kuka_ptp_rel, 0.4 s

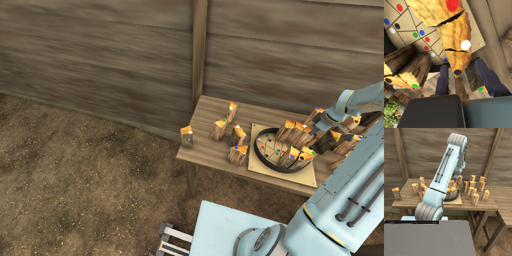R joints 29 42 8 94 -11 52 -103, 579 -195 150, 5 12 -99, 91 -42 0, 48. Torso joints 532. Base. Camera 13 205 732, 59 17 -79, 27 -96 0

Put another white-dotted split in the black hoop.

PTP_REL {A1 -9.43, A2 -6.68, A3 -2.22, A4 9.16, A5 2.72, A6 -4.68, A7 13.67}
